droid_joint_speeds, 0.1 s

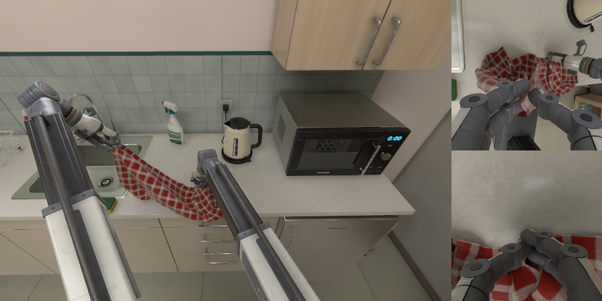R joints -32 86 240 7 -66 111, 665 250 22, 23 28 -93, 19 -95 -24, 0, tips 0 -4 146, 12 1 147, -12 8 146. L joints 46 113 213 32 -112 67, 539 498 322, 33 -37 -87, 10 -90 42, 0, tips 0 10 145, 12 -4 146, -12 -5 147. Torso joints 691. Camera 45 15 763, 76 13 -63, 16 -99 0

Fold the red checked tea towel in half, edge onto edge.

[0.00, 0.00, 0.000, 0.00, 0.00, 0.00, 1.00, 0.000, 0.000, 0.000, 0.000, 0.000, 0.000, 0.000, 0.000, 0.000, 0.04, 0.04, 0.022, 0.08, -0.05, 0.01, 1.00, 0.000, 0.000, 0.000, 0.000, 0.000, 0.000, 0.000, 0.000, 0.000, 0.000]
